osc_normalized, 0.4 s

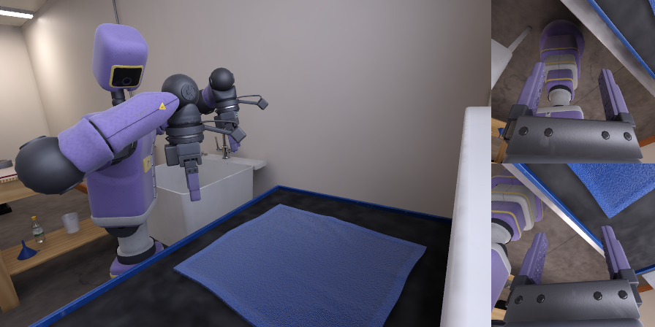R 256 -310 123, 0 0 -100, 19 -98 0, 59. L 356 -70 154, 12 -6 -99, -18 -98 3, 59. Camera 322 -791 293, 8 96 -26, 99 -10 -7

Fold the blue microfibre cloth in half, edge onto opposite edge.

[-0.019, -0.204, -0.159, -0.006, 0.003, 0.321, -0.53, 0.207, -0.300, -0.235, -0.092, -0.229, -0.323, -0.53]
